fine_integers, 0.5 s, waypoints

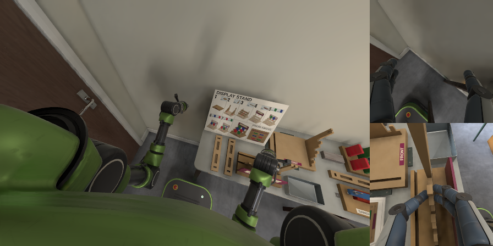R 376 -390 103, -1 -58 -82, -100 2 0, 6, tips 0 -12 146, 12 11 147, -12 11 147. L 601 229 110, 47 33 -82, 57 -82 0, 126, tips 0 75 145, 12 -74 147, -12 -74 147. Base. Camera 97 20 808, 49 15 -86, 30 -95 0
37571,-38967,10293,18469,-18930,5883,610,0,-1232,14632,1152,1083,14742,-1152,1092,14746,60100,22927,11001,-27089,-8493,-8430,12610,0,7519,14543,1151,-7406,14654,-1151,-7406,14654,0,0,0

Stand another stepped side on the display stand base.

37575,-39031,11869,18469,-18929,5881,0,0,541,13764,1152,-162,14197,-1152,-71,14155,60103,22920,10997,-27089,-8494,-8433,12610,0,7520,14542,1152,-7410,14652,-1151,-7410,14652,-2,11,1
